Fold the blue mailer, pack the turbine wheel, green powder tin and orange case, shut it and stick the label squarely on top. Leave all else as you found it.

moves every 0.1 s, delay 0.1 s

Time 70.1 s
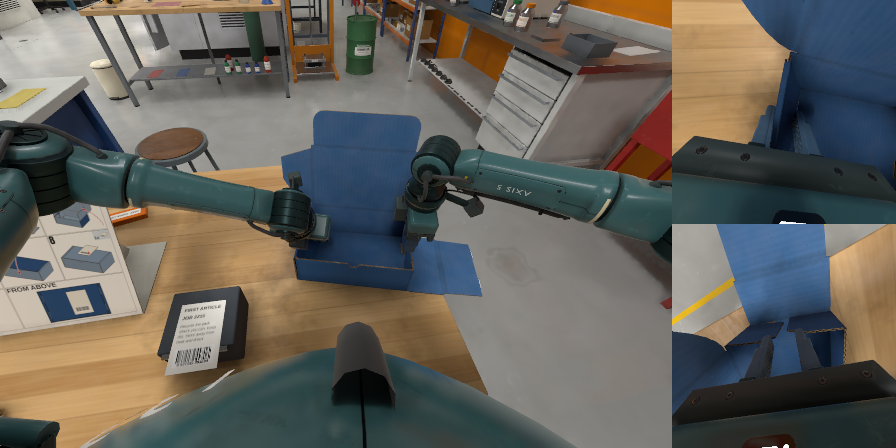C547 R534618341501600509490509401031e595556293 L481625353506584553599502487025e410548309 E504547

L498504500500499505490
L498505500500500504490
L499504500
hold
hold
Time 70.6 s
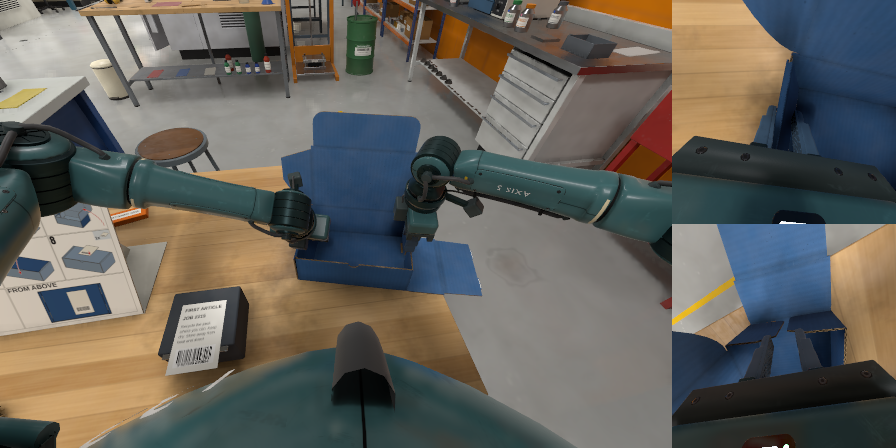C547 R534618342501599510490510401032e595557293 L480625354504584554599503487022e411548310 E504547

hold
L500504500499500503490
hold
hold
hold
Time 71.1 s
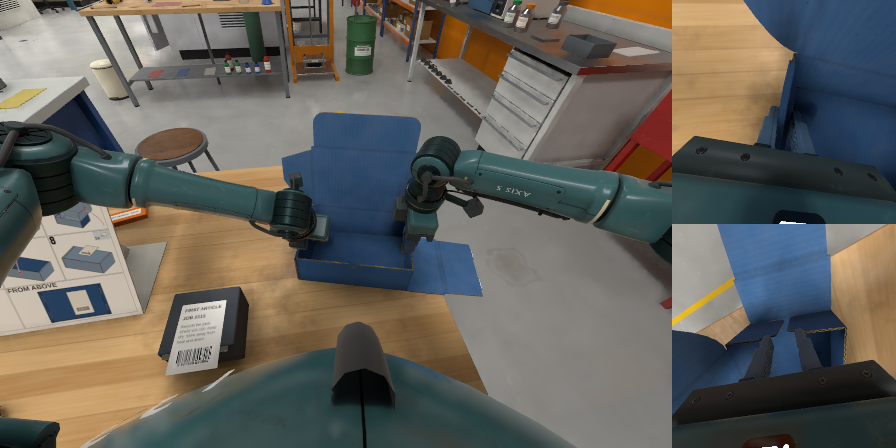C547 R534618342501599510490510401032e595557293 L480625354503585553599504487017e411548310 E504547

L501503499
R501505501 L501504499499500502515
R501507501 L500506501497500501500
R501510501 L498510503495499501514
L496515504497499502500
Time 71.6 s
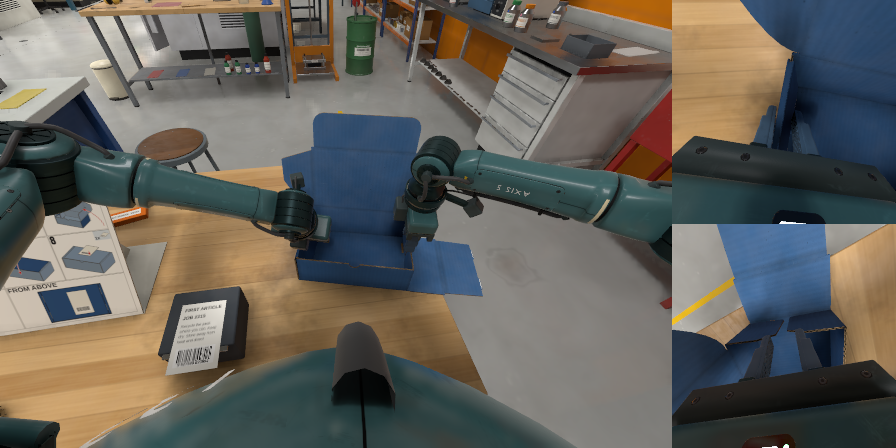C547 R534618342500600510490510401032e594557294 L480626354502586551599505487031e412549310 E504547

R501509501 L496518502499499503487
L495513501500500504500
L494506501500500505487
L492503502
L493502502500499504494
